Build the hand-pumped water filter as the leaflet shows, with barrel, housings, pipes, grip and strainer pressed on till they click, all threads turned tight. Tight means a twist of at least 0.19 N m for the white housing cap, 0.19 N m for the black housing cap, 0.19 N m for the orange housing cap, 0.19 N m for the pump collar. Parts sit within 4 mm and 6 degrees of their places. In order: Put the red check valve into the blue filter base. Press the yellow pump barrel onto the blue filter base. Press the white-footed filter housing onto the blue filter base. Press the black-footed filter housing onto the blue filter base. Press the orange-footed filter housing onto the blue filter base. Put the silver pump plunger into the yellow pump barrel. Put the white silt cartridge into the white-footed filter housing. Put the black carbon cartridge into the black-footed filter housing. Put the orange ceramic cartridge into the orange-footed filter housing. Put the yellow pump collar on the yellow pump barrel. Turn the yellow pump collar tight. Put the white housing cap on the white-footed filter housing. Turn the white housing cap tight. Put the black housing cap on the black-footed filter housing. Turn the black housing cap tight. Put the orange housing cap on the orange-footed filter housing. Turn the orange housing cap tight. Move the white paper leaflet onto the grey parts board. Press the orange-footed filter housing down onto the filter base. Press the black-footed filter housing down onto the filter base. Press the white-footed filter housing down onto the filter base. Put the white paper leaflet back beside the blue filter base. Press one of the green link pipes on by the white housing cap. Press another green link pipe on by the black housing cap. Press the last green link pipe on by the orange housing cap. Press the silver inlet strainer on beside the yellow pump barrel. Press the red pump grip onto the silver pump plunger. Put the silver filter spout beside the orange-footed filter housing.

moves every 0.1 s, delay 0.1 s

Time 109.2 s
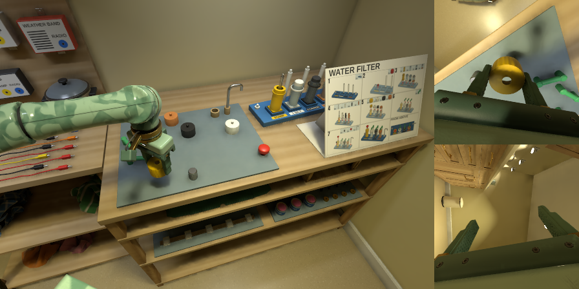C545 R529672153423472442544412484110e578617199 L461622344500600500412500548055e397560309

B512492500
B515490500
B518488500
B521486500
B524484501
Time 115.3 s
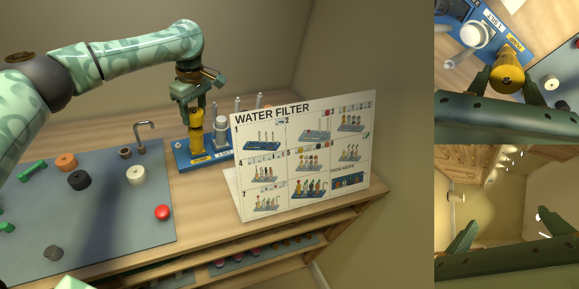C545 R529672153423472442544412484110e578617199 L486601373501600500436500423055e430545326

hold
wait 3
L499500500
L499501500
L500502500
L500503500
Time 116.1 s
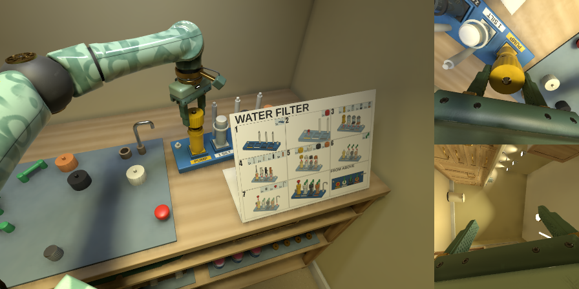C545 R529672153423472442544412484110e578617199 L486601373501600500436500423055e430545326

L500504500
L500504500
L500504500
L500505499
L500505499
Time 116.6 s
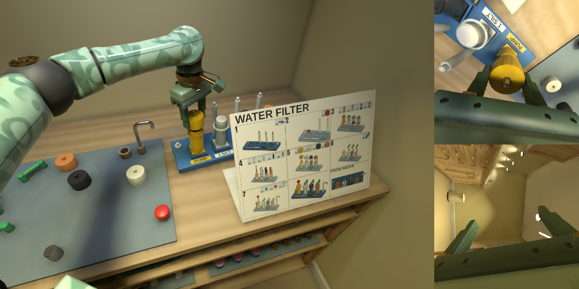C545 R529672153423472442544412484110e578617199 L486604373501600500436500423055e430547326

L500505499
L500505499
L500504500
L500504500
L500504500
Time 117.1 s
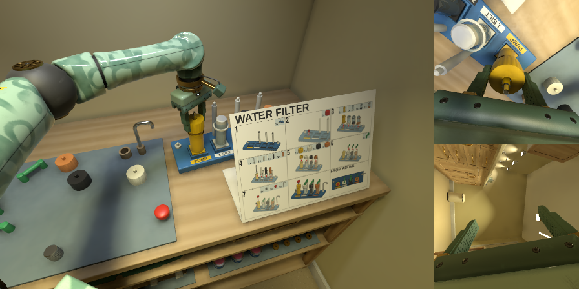C545 R529672153423472442544412484110e578617199 L486607373501600500436500423055e430548326

hold
L500500499
hold
hold
L500500499499500500507
hold
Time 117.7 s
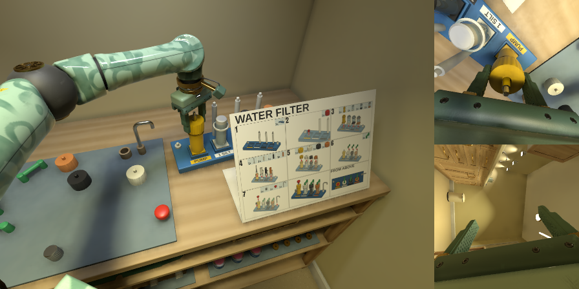C545 R529672153423472442544412484110e578617199 L486608373501600500436500423055e430548325

L500500499500512500500
L500501500500533500500
L501502500499547500500
L501502500500552500500
L501502500500553500500
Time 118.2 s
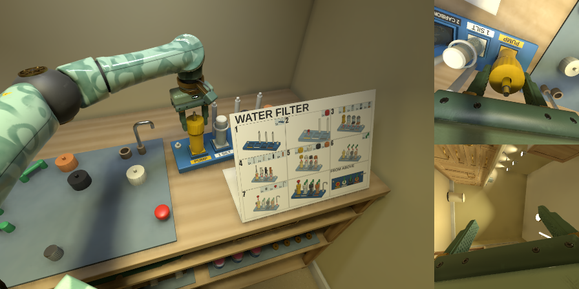C545 R529672153423472442544412484110e578617199 L486608373501600499406500466055e431550326

L501502499500552500500
L501502499500552500500
L501502499500552500500
L501502499500552500500
L500502499499552500500
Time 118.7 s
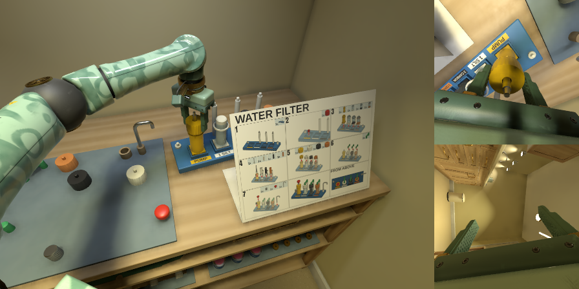C545 R529672153423472442544412484110e578617199 L486608373500600499420500560055e432554325

L500502499499553500500
L500502499499553500500
L500502499499552500500
L500502499499552500500
L500502499499552500500
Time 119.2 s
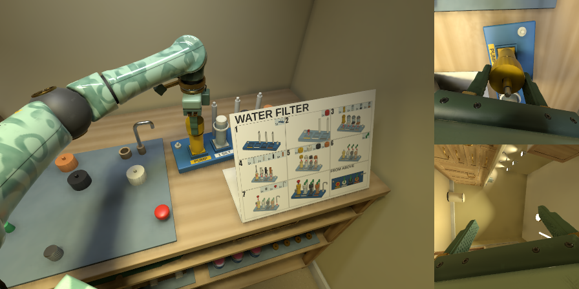C545 R529672153423472442544412484110e578617199 L486608373499600500507500600055e433559324

L500502499499553500500
L500502499499552500500
L499502499499552500500
L499502499500552500500
L499502499500552501500
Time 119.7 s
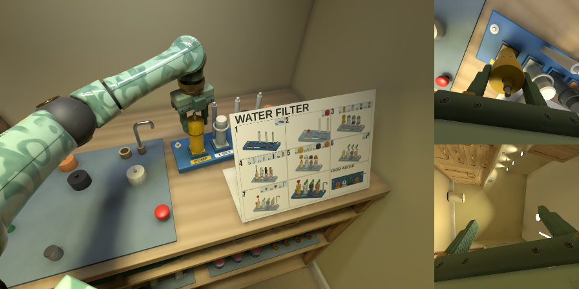C545 R529672153423472442544412484110e578617199 L486608373500600500592500539055e433563323

L499502500500553501500
L499502500500553500500
L499502500499552500500
L499502500499552500500
L500502500500552500500e505511497
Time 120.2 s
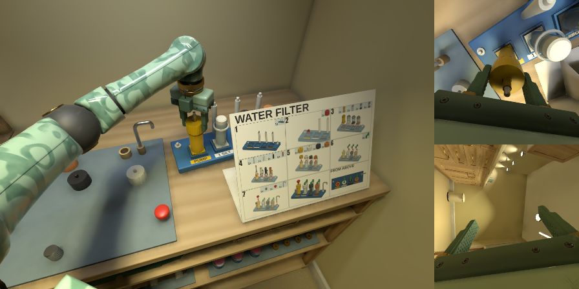C545 R529672153423472442544412484110e578617199 L486608373500600500588500452055e434566323

L500502500500552500500
L500502500500540500500
L500502500500519500500
hold
hold
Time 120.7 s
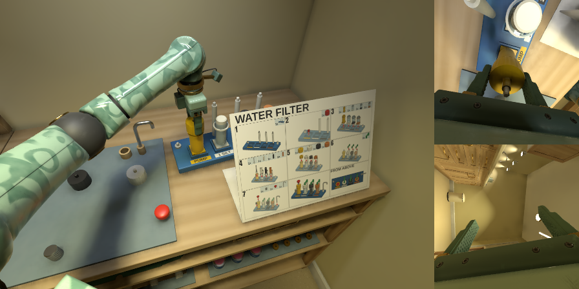C545 R529672153423472442544412484110e578617199 L486608373501600500540500408055e436570322

L500500500
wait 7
L500500500500500500510
hold
hold
L500500499500486500500
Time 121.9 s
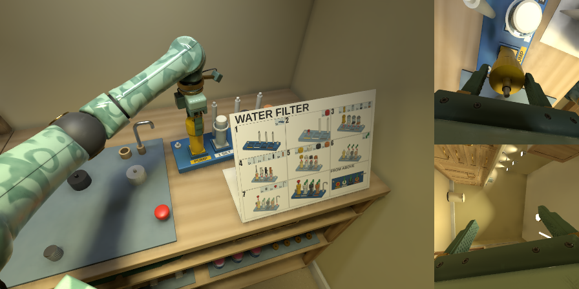C545 R529672153423472442544412484110e578617199 L486608373501600500540500408065e436569321

L500501499500465500500
L499500500500452500500
L500500500500449499500
L500500500500448499500
L500499500500448500500
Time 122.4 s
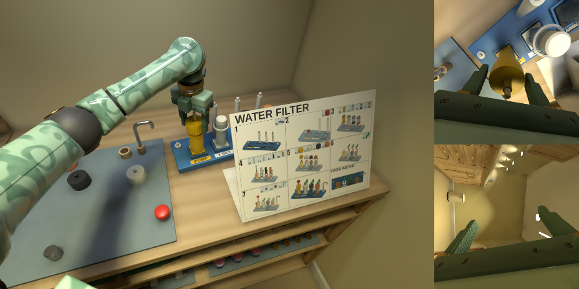C545 R529672153423472442544412484110e578617199 L486609373501600500591499459065e435567322

L500499500500448500500
L500499500501449500500
L500500499501449500500
L500499499500449500500
L500499500500448500500
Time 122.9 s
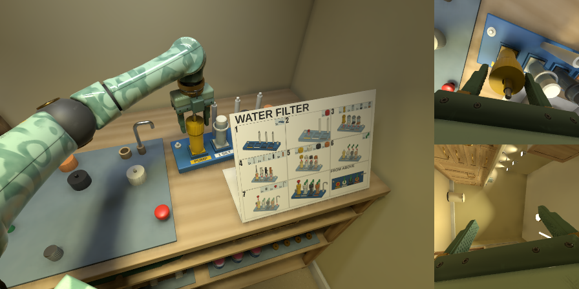C545 R529672153423472442544412484110e578617199 L486609373500600500584500555065e433563323

L500500500500448499500
L499499500500448499500
L499499500500449500500
L501499500500449500500
L501500499500448500500
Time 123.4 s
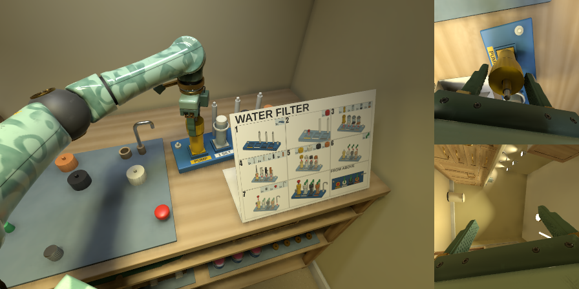C545 R529672153423472442544412484110e579617199 L486609373500600500500500600065e432559324

L500499499501448500500
L500499499500449500500
L500499500500448499500
L500500500501448499500
L500500500500449500500
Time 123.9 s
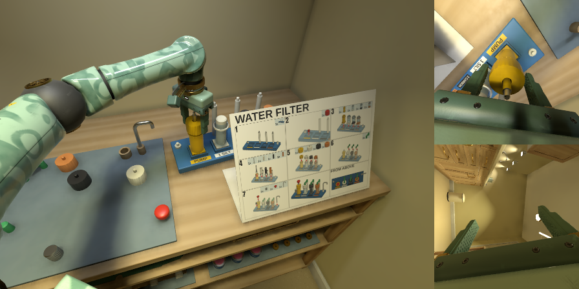C545 R529672153423472442544412484110e578617199 L486609373500600500416500554065e431555325

L500499500500449500500
L501499499500448500500
L500499499500448499487
L500499500500462499500
L500499500500483500500
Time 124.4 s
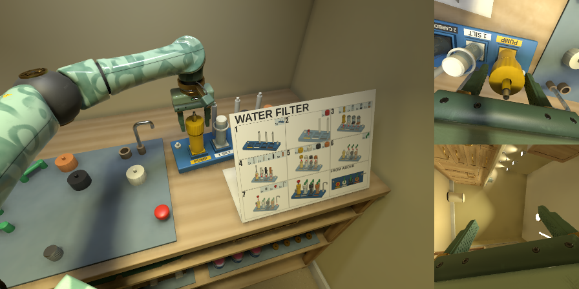C545 R529672153423472442544412484110e578617199 L486608373500600499409500458055e431551325

hold
hold
L500500500500515500500
L500501500500536500500
L500501500500548500500
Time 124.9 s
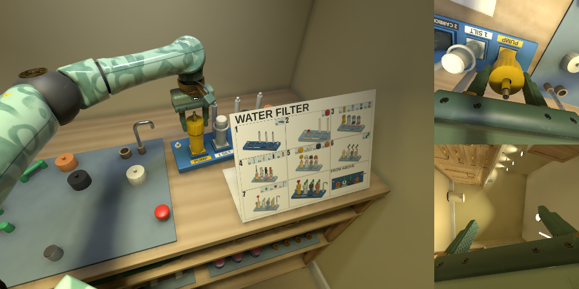C545 R529672153423472442544412484110e578617199 L486609373500600499405500470055e431551325

L500501500500552500500
L500501500500552500500
L500501500500552500500
L500501500500553499500
L500501500500552499500
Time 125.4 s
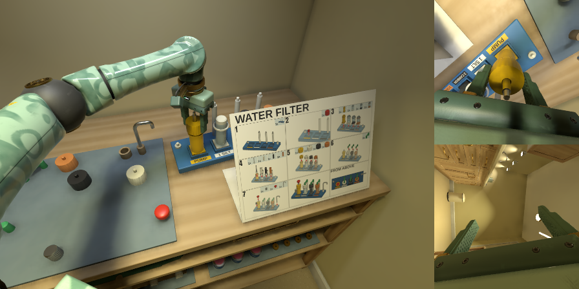C545 R529672153423472442544412484110e578617199 L486609373500600500422500563055e431555325

L500501500500552500500
L500501499499552500500
L500501499499551500500
L501501499499552500500
L501501499499552500500
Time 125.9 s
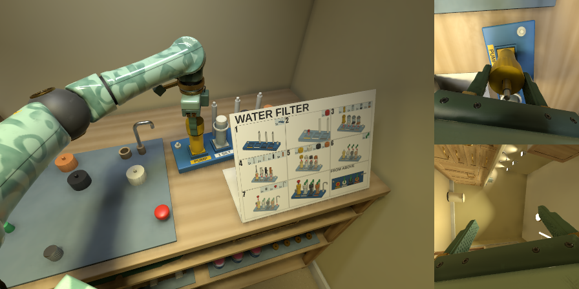C545 R529672153423472442544412484110e578617199 L486609373500600500520500598055e432560324

L500501499499552500500
L500501499499551500500
L500501499499551500500
L500501499499552500500
L500501499499553500500
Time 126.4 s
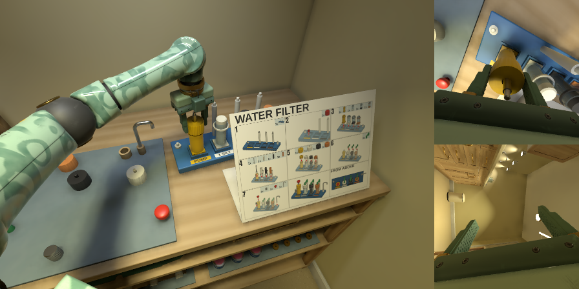C545 R529672153423472442544412484110e578617199 L486609373500600500589500546055e433563323

L500501499499552500500
L500501499500551500500
L500501499500552500500
L500501499500552500500
L500501499500551500500
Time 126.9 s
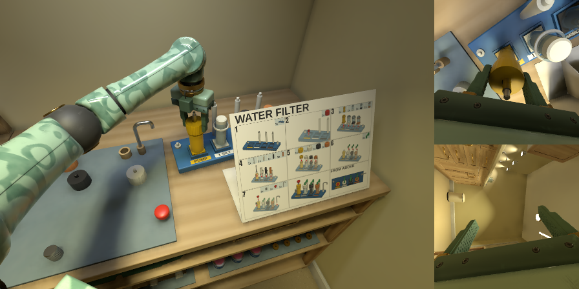C545 R529672153423472442544412484110e578617199 L486609373500600500587500450055e435566322

L500501499499551500500e506510497
L500501499499539500500
L500501499500517500500
hold
hold
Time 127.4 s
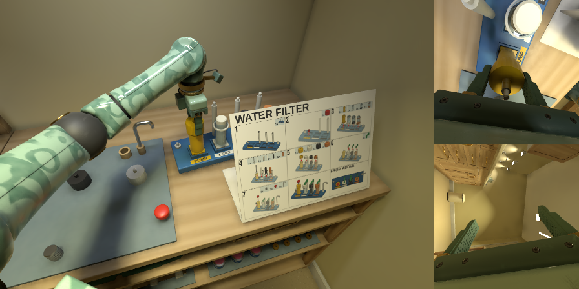C545 R529672153423472442544412484110e579617199 L486609373500600500539500408055e437570322

L500500500500500500500
hold
hold
hold
L500500500500500500510
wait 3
L500499499500497500500
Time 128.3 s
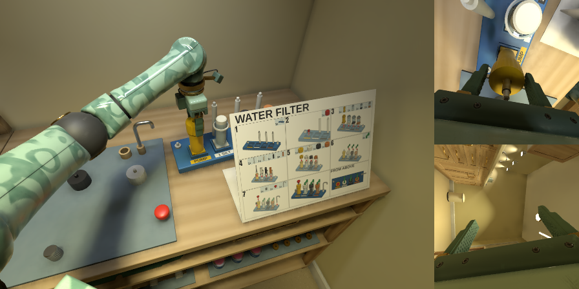C545 R529672153423472442544412484110e579617199 L486609373500600500539500408065e437570322

L500500499500479500500
L500500500500459500500
L499500500500450500500
L499500500501449499500
L500499500501448499500
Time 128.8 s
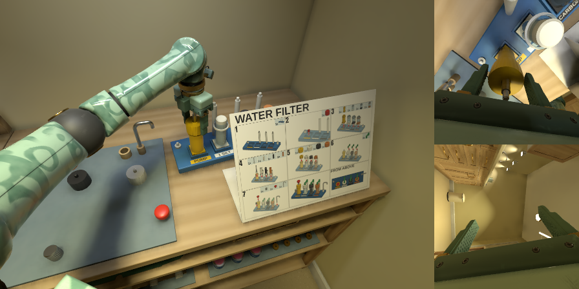C545 R529672153423472442544412484110e579617199 L486609373500600499585500447065e435567322

L500499499500448500500
L500500499500448500500
L500500500500448500500
L499499500500448500500
L500499500501449500500
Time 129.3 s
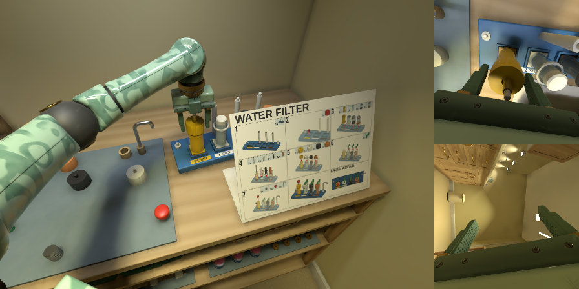C545 R529672153423472442544412484110e579617199 L486609373500600500594500534065e434564323

L500499499501449500500
L500499500500448499500
L500499500500448499500
L500500500500448500500
L500499500500449500500
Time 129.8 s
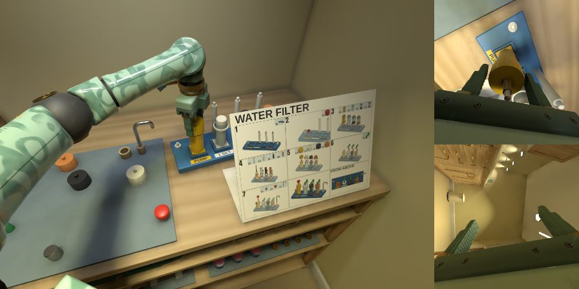C545 R529672153423472442544412484110e579617199 L486609373500600500523500597065e432560324

L500499499500449500500
L500499499500448500500
L500500500500448499500
L500500500500448500500
L500499500500448500500
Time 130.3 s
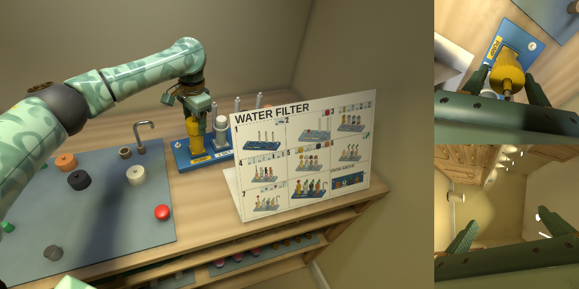C545 R529672153423472442544412484110e579617199 L486609373500600499432500573065e432556325

L500499499501449500500
L499499499501449500500
L500499499500448499500
L500499500500451499487
L500500500500468500500
